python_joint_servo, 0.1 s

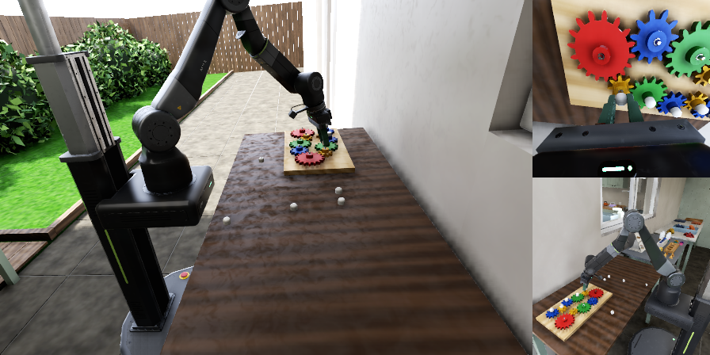R joints -33 47 86 -9 33 25, 583 246 83, 25 7 -97, -26 97 0, 20. Torso joints 462. Base. Camera 441 -816 490, -8 89 -46, 100 4 -8
arm.servo_j([-0.582, 0.828, 1.499, -0.149, 0.574, 0.432])
arm.gripper.move(0.020)
torso.move(0.462)
base.move(0.000, 0.000, 0.000)

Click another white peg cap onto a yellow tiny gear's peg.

arm.servo_j([-0.581, 0.839, 1.502, -0.152, 0.561, 0.436])
arm.gripper.move(0.000)
